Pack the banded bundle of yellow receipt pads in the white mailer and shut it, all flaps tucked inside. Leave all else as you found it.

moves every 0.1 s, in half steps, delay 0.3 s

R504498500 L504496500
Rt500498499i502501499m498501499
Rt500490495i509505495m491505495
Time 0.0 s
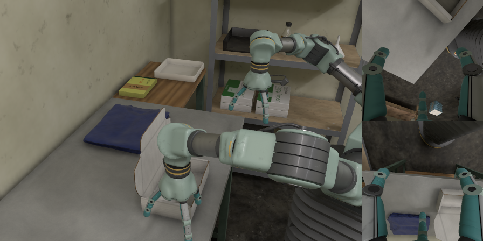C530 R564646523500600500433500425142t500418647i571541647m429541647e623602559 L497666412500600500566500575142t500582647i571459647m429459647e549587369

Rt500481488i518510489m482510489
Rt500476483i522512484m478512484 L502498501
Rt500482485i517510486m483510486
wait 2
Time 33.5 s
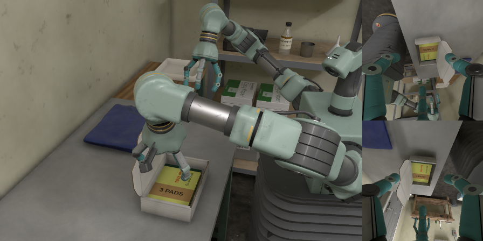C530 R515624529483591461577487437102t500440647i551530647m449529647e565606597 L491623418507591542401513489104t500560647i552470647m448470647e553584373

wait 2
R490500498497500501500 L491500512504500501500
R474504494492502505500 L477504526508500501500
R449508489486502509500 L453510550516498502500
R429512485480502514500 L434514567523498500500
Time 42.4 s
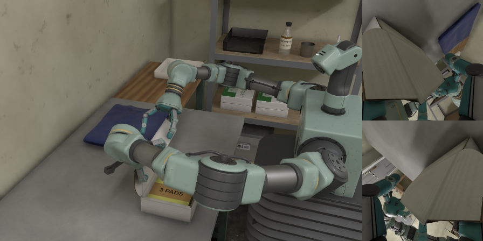C530 R481659501473570434596521483105t500440647i553526647m447533646e550636583 L471659466513570570410479538105t500560647i553474646m447467646e518610380

R533420558513488511500 L499420437494512517500i498497500m500503500
R530432539521482517500m503499500 L505432455488520525500m497503500
R524444526528476522500m501499500 L508444469486524531500m495503500
R516460513532472523500m495497499 L510460485484528537500
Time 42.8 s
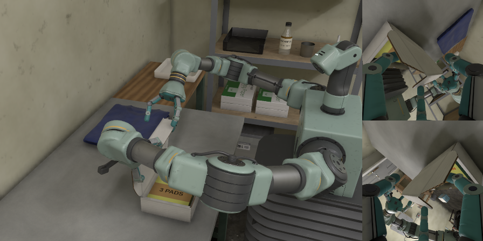C530 R485648511473571435596523485103t500440647i552529647m453533647e556629589 L469648455512571570411477539103t500560647i553471647m453467647e523606376

R510472506534468524500m494497499 L507472494483530538500
R503488499534468524500m494498499 L503488503483532538500
R495500496534466524500 L499498508484534537500
R491508495534468522500 L497506514484534537500
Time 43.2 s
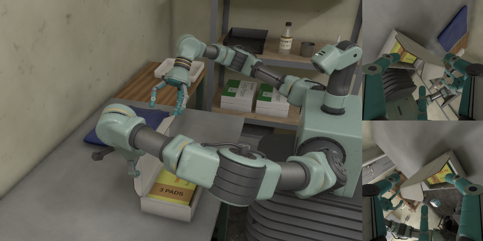C530 R489640515473577443594534501102t500440647i552530647m452531647e557620588 L469640450508577563421466551103t500560647i552471647m449470647e526600376

R490512492534466522500 L496510516482534536500e491494518
R489516489535468520500 L498516521482532536500
R489522485536470518500 L500522523478530534500
R486536475536478512500 L504538534476522529500
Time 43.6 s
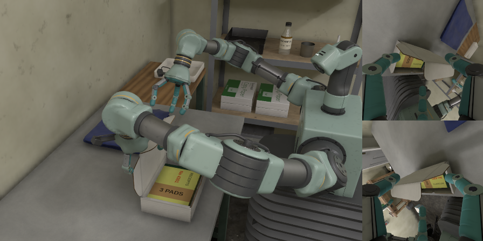C530 R488641515472584453587543524104t500440647i552530647m448530646e556614584 L468641450502583555440457568103t500560647i552471647m448470647e526598379

R485550466535486505500 L506548541472514523500e481490538
R487550463527502497500 L509550542476498512500
R491540467517516494500 L509540538482484502500
R497522475504532491500 L511522526492468493500
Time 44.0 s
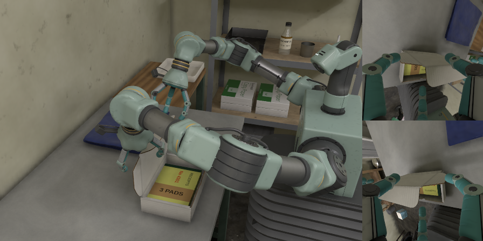C530 R485645512471589465578543546104t500440647i552530647m448530646e552610577 L468645454495589545459457580103t500560647i552471647m448470647e525596382

R503506486494540489500 L511506515499460487500
R509498493488546487500 L512498507502454484500
R512496496485548488500 L514496503505452482500
R512500496485550488500 L515498501505450482500
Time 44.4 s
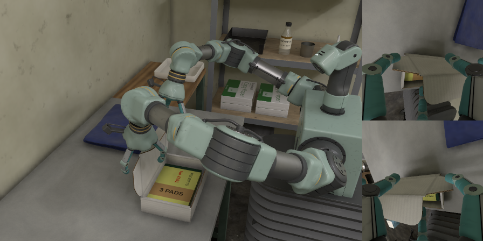C530 R483652508472593476583536543104t500440647i552530647m448530646e549610571 L469652459490593536453464581103t500560647i552471647m448470647e523594386

R515504495485550488500 L517502500505450481500
R515506489486548486500 L520504503505450481500
R517508483486548486500i499501500 L524506509505452481500i500499500e499500502
R515508473485546488500 L527508519505454482500
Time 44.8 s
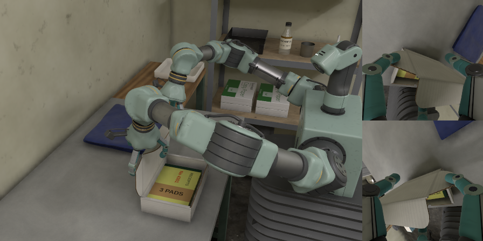C530 R484652507472593476593532517104t500440647i552529647m448530646e549610571 L470652459489593535431468565104t500560647i552471647m448470647e524593386

R511510466487544489500i496502500 L528510528505458482500i496498500
R507510460488534491500i494502501 L528510534505466487500i494498500
R504508461491524495500i493502501 L526508533504476491500i493498500m500501500
R506506468496506499500i491502501 L524506526501492498500i490498501
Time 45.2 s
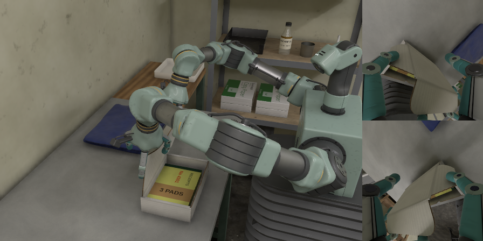C530 R486653504472593476596526491107t500440647i556529646m448530646e548611570 L473653460490593535414474544107t500560647i557471646m448469647e525592386

R509504476503490503500i490502501m501499501 L523506519499510504500i489498501
R515504482508474507500i489501501 L524504509498526510500i489499501m500501500
R523504485511462511500i490500501 L528504504497538514500i490500501
R527504487512454513500i490499501 L530504501498546516500i491501501
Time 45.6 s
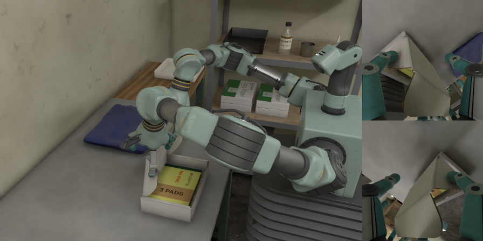C530 R487654499473593476595522479107t500440647i556531646m448530646e546612567 L477654464489593535409477534107t500560647i556469645m448470647e525590388

R529504486512450513500 L532504500495548518500
R533506487510452513500i492498501m499500500 L535508498496548516500i492503502
R537510487509456510500i493497501 L540510496496544516500e501516481
R546518486508462507500 L548518493496538509500i493504502
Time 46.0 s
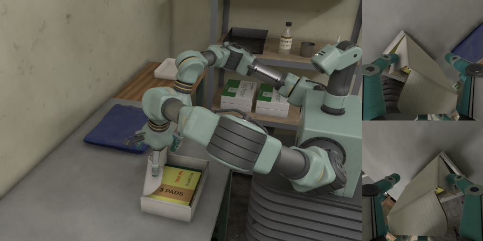C530 R490655497473593477596528498105t500440647i552533646m449530647e547611567 L480655465490593535418472550105t500560647i552467646m448470647e526591386

R553526484506468502500i493496501 L555526491498532506500i494504501
R556536483504474501500 L558536488497526503500i494504501
R558542484503478499500 L559542486497522501500i495504500
R555546485501482498500i494496501 L556546487498518499500i495504500
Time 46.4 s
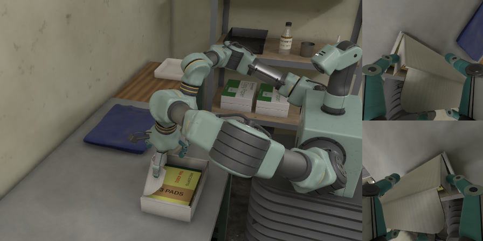C530 R495657495474593476592532521104t500440647i551532647m448529647e547611569 L486657464491593534434468568104t500560647i551468647m448470647e527592382

R550546487501486498500i495496500 L551546490498514499500i495504500
R538540489499490497500 L540540492499510497500
R529532492498492499500 L529532496
L518518498
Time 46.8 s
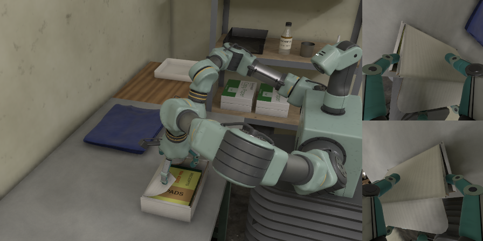C530 R504664492477594475590530532104t500440647i551530647m448529647e547614570 L494663461494594534442469575104t500560647i551469647m448470647e528595378

L513508501500504500500
R505502498500498500500 Li495503500
R504500500 L506500502
hold
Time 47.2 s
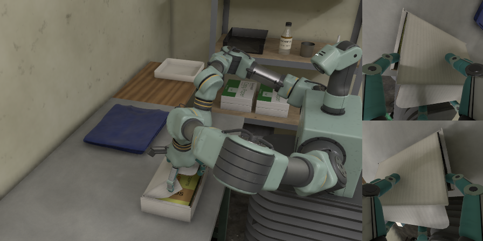C530 R508669491479594474589530535104t500440647i552529646m448529647e546617571 L498668460496594533444470577104t500560647i552470647m448470647e528596377

hold
Ri495499501 Li494501501
hold
hold
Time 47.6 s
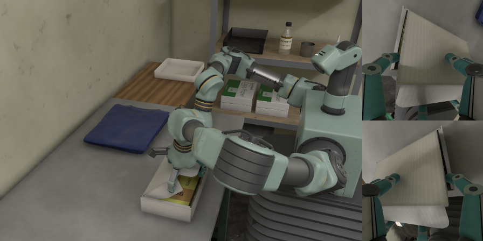C530 R508669491479594475589529535104t500440647i552529646m448529647e546617571 L499669460496594533445470578104t500560647i552471646m448470647e528596377

R511494500497500497500 L510494497500498496500
R518492503497504492500i495499500 L516492491500496489500
R536488507494510483500 L528488478497490480500
R547488512491516473500 L536488469494484472500i495501500
R552492516488518465500 L535492464490482464500
